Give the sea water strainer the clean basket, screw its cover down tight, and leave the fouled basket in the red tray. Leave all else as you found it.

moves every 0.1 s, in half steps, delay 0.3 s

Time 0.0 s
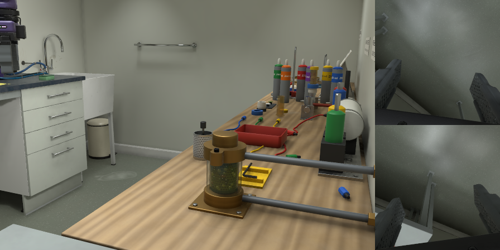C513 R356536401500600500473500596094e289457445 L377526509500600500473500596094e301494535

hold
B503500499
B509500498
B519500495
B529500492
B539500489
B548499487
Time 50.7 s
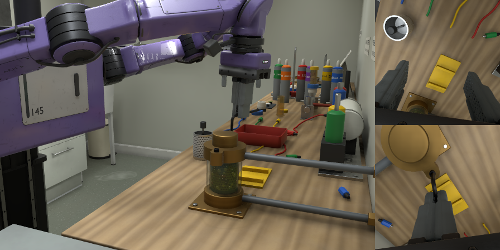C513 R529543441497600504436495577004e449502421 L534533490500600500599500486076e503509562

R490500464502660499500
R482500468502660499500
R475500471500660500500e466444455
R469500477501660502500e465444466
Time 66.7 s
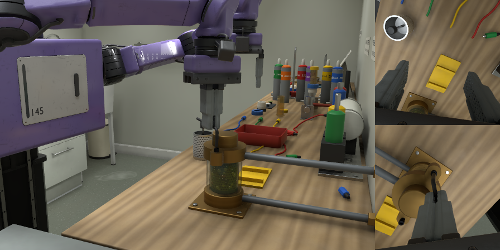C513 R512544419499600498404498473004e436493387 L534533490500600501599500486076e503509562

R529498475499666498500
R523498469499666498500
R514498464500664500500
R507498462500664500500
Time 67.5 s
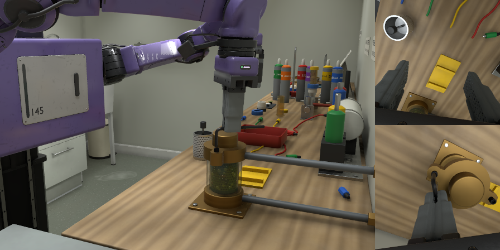C513 R520544414497600501487499599004e439487400 L534533490500600500599500486076e503509562

R471498475500666500500
R466498482500666500500
R462500490500666500500e464446529
R460500497500666500500
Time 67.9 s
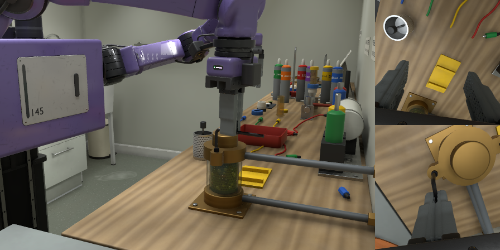C513 R518544408499600502567499575004e436482400 L534533490500600501599500486076e503509562

R461500504500666500500
R465500512500660500500
R472500514500634500500
R479502513500602500500
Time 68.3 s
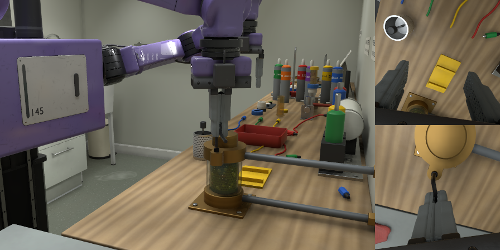C513 R513544406501600502600499498004e430473405 L534533490500600500599500486076e503509562

R488504508500562500500
R495506504
R498508501500514500500
R500510500
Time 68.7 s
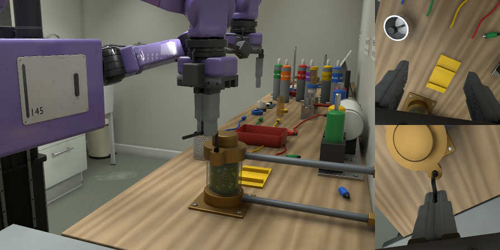C513 R509544408502600501572499431004e426468413 L534533490500600500599500486076e503509562

hold
hold
hold
R505502493500464500500
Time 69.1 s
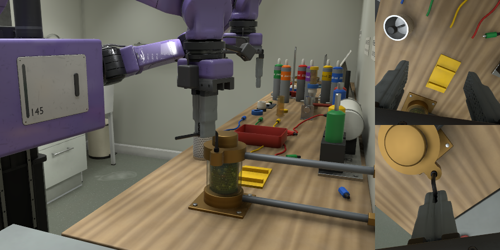C513 R508545409503600501562499421004e426467416 L534533490500600501599500486076e503509562

R512502489500428500500e509516458
R521502484500384500500e517526440
R529502485500356500500e523538432
R536502490500340500500e531546436
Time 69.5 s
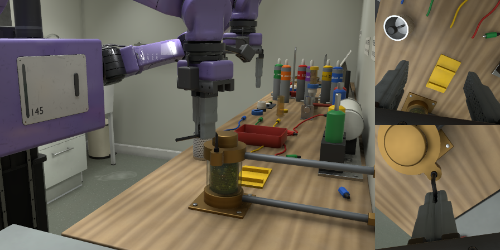C513 R508546408503600501566499425004e426467415 L534533490500600500599500486076e503509562

R539502496500332500500e535554443
R541502504502328499500
R539502514502328499500
R534502521502326499500
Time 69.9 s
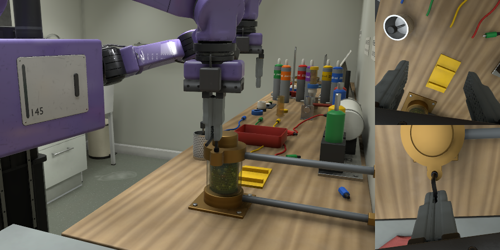C513 R512546406501600502599499487004e429472406 L534533490500600501599500486076e503509562

R529502528502326499500
R522502534502326499500e529548488
R514502538502326499500e522540489
R504502541500328500500e515534487
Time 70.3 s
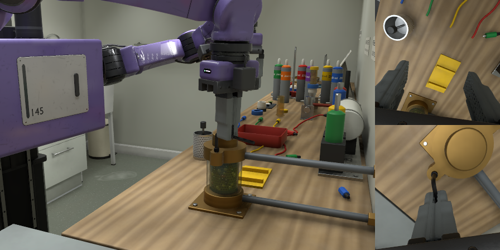C513 R518546408499600502573499568004e435480401 L534533490500600501599500486076e503509562

R496502541501328502500
R486502539501328502500
R479502534501326502500
R471502528501326502500e489514457
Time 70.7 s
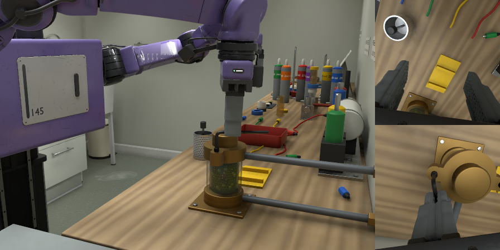C513 R520546413498600500493500600004e439486400 L534533490500600500599500486076e503509562

R466502522501326502500e487518448
R461502513501326502500e484524439
R459500504501326502500e482528436
R459500496501326502500e479536433
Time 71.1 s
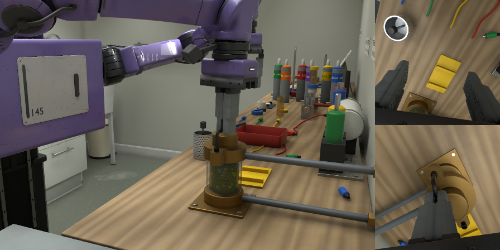C513 R518546419498600498418500557004e439489396 L534533490500600500599500486076e503509562

R461500486501326502500e479544433
R465500478501328502500e482550436
R471500470501328502500e483556441
R478500466500328500500e487562448
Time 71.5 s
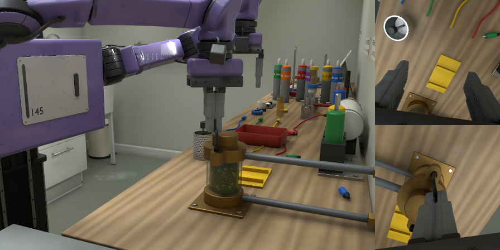C513 R512546420500600497404499471004e436492387 L534533490500600500599500486076e503509562

R484502461498328501500e489566457
R494502460498328501500e498568470
R503500460498332501500e501566480
R508502464498352501500e508558491
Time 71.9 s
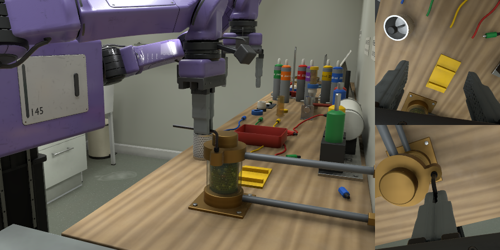C513 R507546416502600499463500407004e433500378 L534533490500600500599500486076e503509562

R512500471500378500500
R510494481499418498500
R505488490499458498500
R499486498499502498500
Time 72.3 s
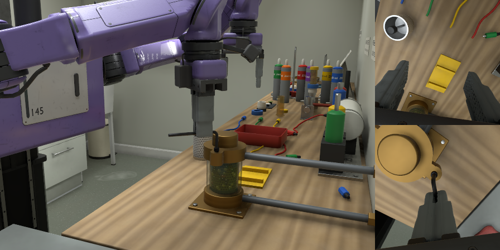C513 R507546410502600501544500410004e433510374 L534533490500600500599500486076e503509562

R494488508500540500500
R490494519500584500500e494466502
R490498528500620500500e491454505
R493498535500646500500e493444514
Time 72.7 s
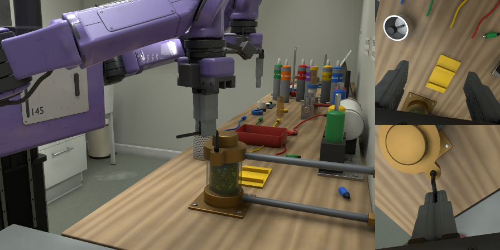C513 R508544408503600501563499422004e434513374 L534533490500600500599500486076e503509562

R496498538500658500500e498436523
R504498539500662500500e502436533
R512500535500666500500e507438542
R522500531500666500500e512442550
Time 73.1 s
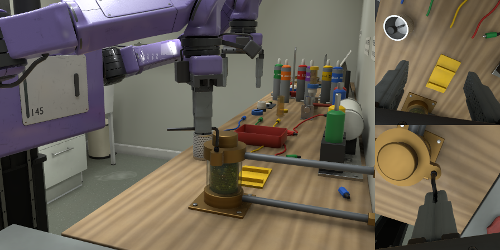C513 R507544412502600499509499400004e433506374 L534533490500600501599500486076e503509562

R528500526500666500500e515446556
R533498519499666498500e516452561
R535498512499666498500e517460562
R538498504499666498500e517468562
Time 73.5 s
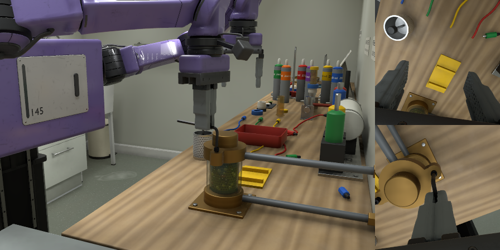C513 R509544418500600498431499427004e434497380 L534533490500600501599500486076e503509562

R539498496499666498500e519474561
R538498488499666498500e516480555
R534498481500666500500e514486549
R529498475500666500500e510490542
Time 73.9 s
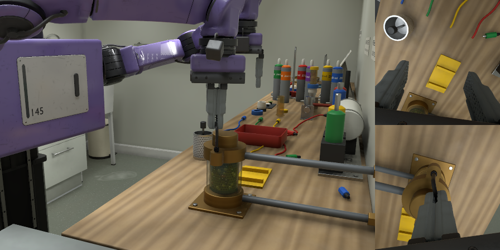C513 R514544420498600498400498505004e436490389 L534533490500600501599500486076e503509562

R523500469500664500500e505492533
R515498466499664498500e501486523
R507498462499664498500e495482515
R498498462499666498500e487474509
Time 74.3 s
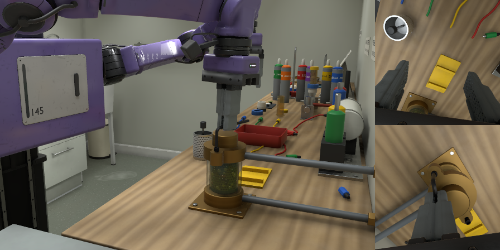C513 R519544417497600500439498579004e439488397 L534533490500600500599500486076e503509562

R490498461500666500500e481468506
R483500465500666500500e476462505
R475500469500666500500e470456508
R471500475500666500500e466450513
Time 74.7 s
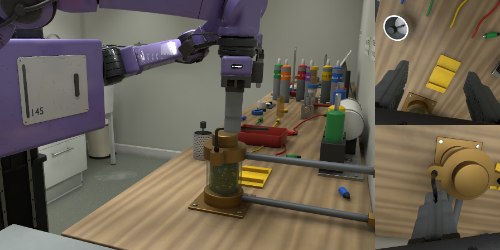C513 R520544412498600501519499598004e438486400 L534533490500600500599500486076e503509562

R466498482500666500500e463446522
R462498490500666500500e462446533
R460500497500666500500e464448544
R463500506500666500500e466452556
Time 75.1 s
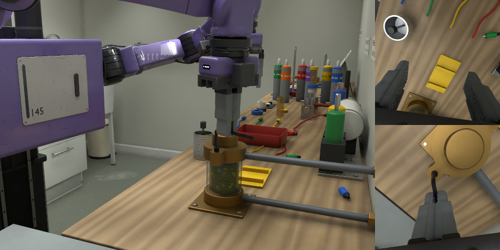C513 R517544407500600502587499550004e434479401 L534533490500600501599500486076e503509562

R465500512500660500500
R472500514500634500500
R479502513500602500500
R488504508500562500500
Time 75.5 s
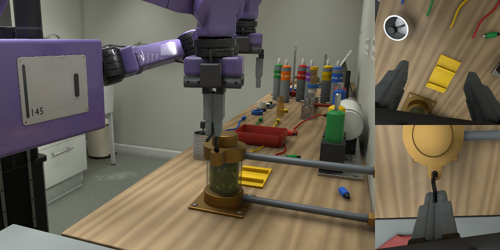C513 R511544407502600502594499467004e429471407 L534533490500600501599500486076e503509562

R495506504
R498508501500514500500
R500510500
hold
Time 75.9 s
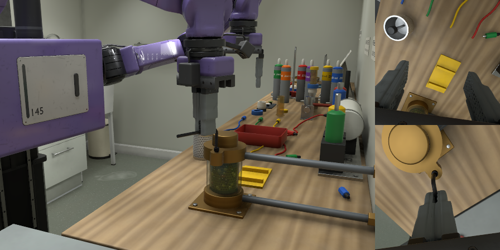C513 R508544409503600501564499424004e426467415 L534533490500600500599500486076e503509562

hold
hold
R505502493500464500500
R512502489500428500500
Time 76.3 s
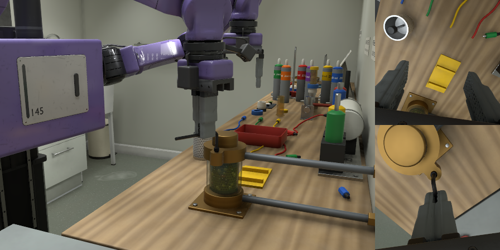C513 R508546409503600501561499421004e426467416 L534533490500600500599500486076e503509562

R521502484500384500500
R529502485500358500500e524536434
R536502490500340500500e532546433
R539502496500332500500e535554440
R541502504500328500500e537558452
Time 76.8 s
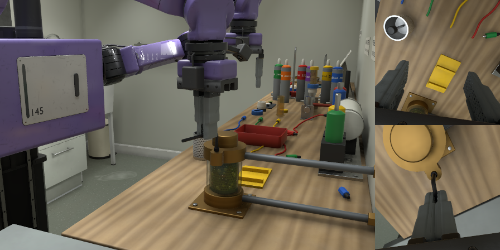C513 R509546407502600501580499440004e427469413 L534533490500600500599500486076e503509562

R540502513502328499500
R534502521502326499500
R529502528503328500500
R522502534502326499500
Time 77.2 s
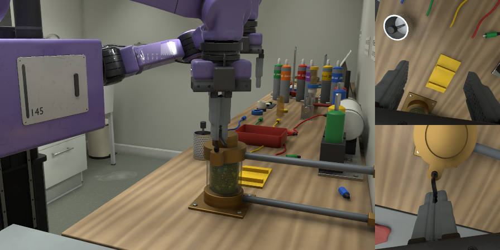C513 R515545406500600502598500520004e432476403 L534533490500600501599500486076e503509562

R514502538502326499500e523540490
R506502540502326499500e515530487
R496502541503328500500e508526482
R488502537501328502500e500518476
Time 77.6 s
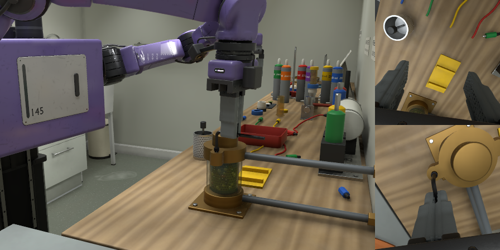C513 R520546410498600502547500589004e437484401 L534533490500600500599500486076e503509562

R479502534501328502500e495516467
R471502528501326502500e487512458
R466502522501326502500e485516449
R461500513501326502500e481520442
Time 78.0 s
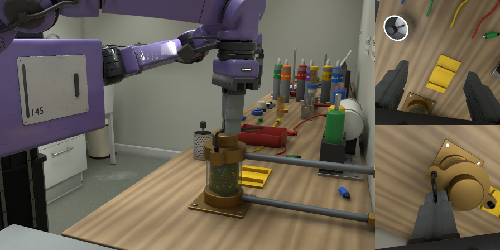C513 R520545416498600500460499592004e439488399 L534533490500600500599500486076e503509562

R459500504501326502500e482526436
R459500496501328502500e479534433
R461500486501328502500e479540433
R465500478501328502500e480550435
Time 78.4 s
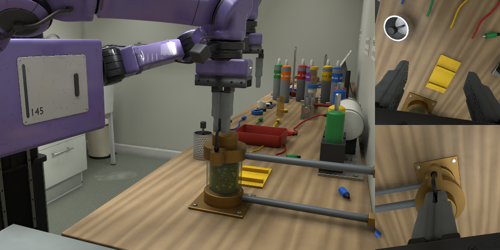C513 R515546420499600497404499527004e437489392 L534533490500600500599500486076e503509562

R469500471501328502500e483554441
R477500464500328500500e488562447
R486502462498328501500e487564455
R496500459498328501500e496566469
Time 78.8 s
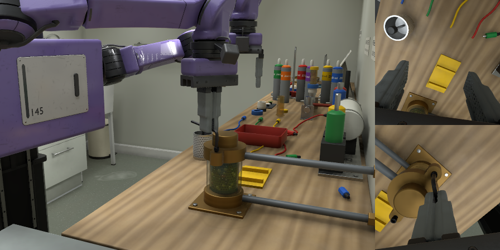C513 R510545419501600498419499441004e434495382 L534533490500600500599500486076e503509562

R503500460498332501500e504568480
R508500464500350500500e505556488
R512500471499378498500e510548496
R510494481499418498500
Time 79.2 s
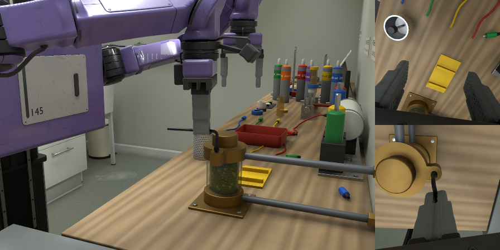C513 R507545413502600499495499400004e432504375 L534533490500600500599500486076e503509562

R505488490499458498500
R499486498499502498500
R494488508500540500500
R489494518500584500500
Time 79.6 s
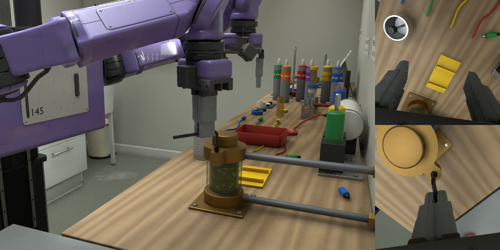C513 R508545409502600501560499420004e433512374 L534533490500600500599500486076e503509562

R490496528500620500500e494450508
R493498535500646500500e495442515
R497500540500658500500e500442524
R504500539500664500500e503438534
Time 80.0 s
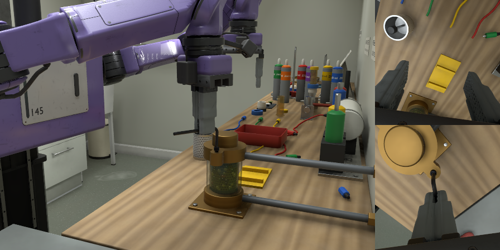C513 R508544409503600500552499415004e433509374 L534533490500600501599500486076e503509562

R512500535500666500500e508440543
R521500530500666500500e511442552
R528498526500666500500e514446559
R533498519500666500500e517452562
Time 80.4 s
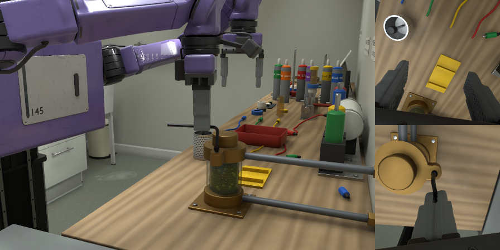C513 R507544415502600498478499402004e433501377 L534533490500600501599500486076e503509562

R536498514499666498500e518460564
R538500504499666498500e517468562
R539500496499666498500e519476561
R536498487499666498500e516482555
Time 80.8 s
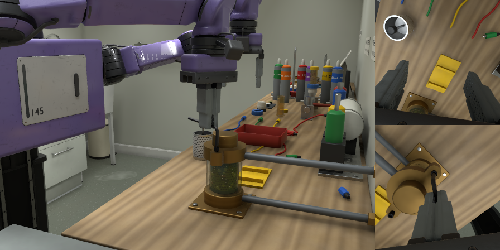C513 R510544419499600498412498453004e435492385 L534533490500600501599500486076e503509562

R534498481499666498500e514488549
R529498475499664498500e511490540
R523498469500664500500e509492535
R515498466500664500500e501488523
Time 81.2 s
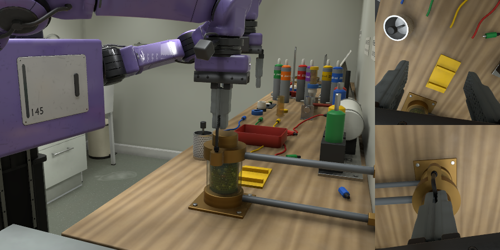C513 R516544419498600498407498536004e437488394 L534533490500600501599500486076e503509562

R507498462500666500500e496484517
R498498462499666498500e487476509
R491500463500666500500
R483500465500666500500
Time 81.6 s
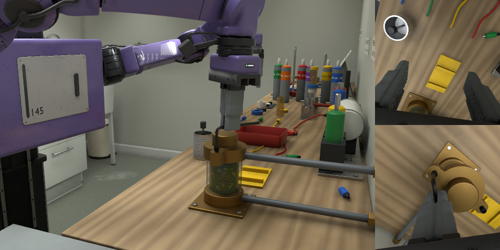C513 R520544415497600500466499594004e439487400 L534533490500600500599500486076e503509562

R477498467500666500500
R471498475500666500500
R466498482500666500500e463446522
R462500490500666500500e462446530
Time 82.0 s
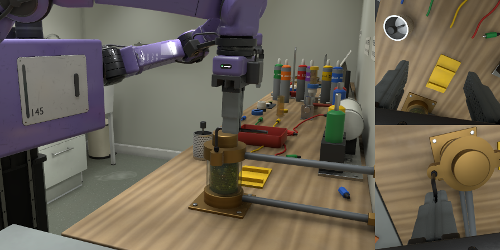C513 R519544409498600502549499587004e437483401 L534533490500600500599500486076e503509562

R460500497500666500500e463448540
R461500504500666500500e468452554
R465500512500660500500e471460565
R472500514500634500500e479470558
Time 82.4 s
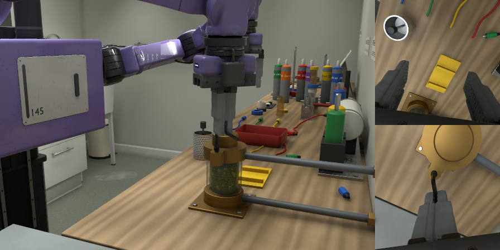C513 R515544406501600503598499519004e432475404 L534533490500600500599500486076e503509562

R479502513498602501500
R488504508500562500500
hold
R498508501
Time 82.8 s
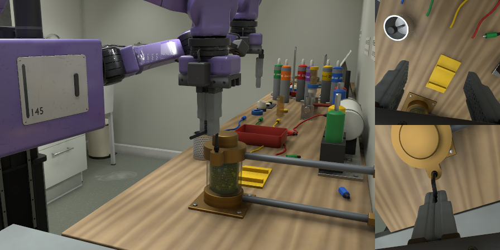C513 R509544408502600501581499441004e427468413 L534533490500600501599500486076e503509562

R498510501
hold
hold
hold
